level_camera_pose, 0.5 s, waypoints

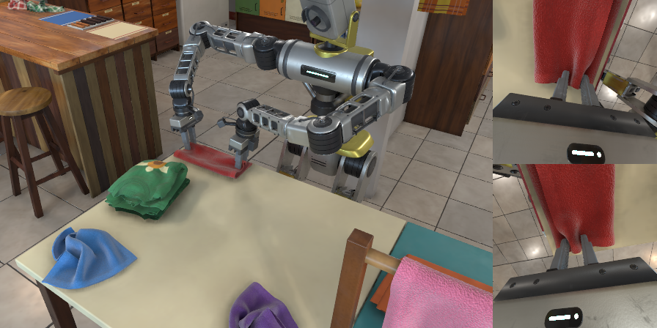R -197 795 1296, 11 99 -8, -54 -1 -84, 24. L -14 795 1180, -12 99 8, 54 0 84, 23. Base. Camera 1659, 0 56 83, 100 -1 0
R451699574511599492446499416024 L497699545488599508554500584023 B500500500

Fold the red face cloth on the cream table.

R452699577511599492446499416042 L498699548488599508554500584042
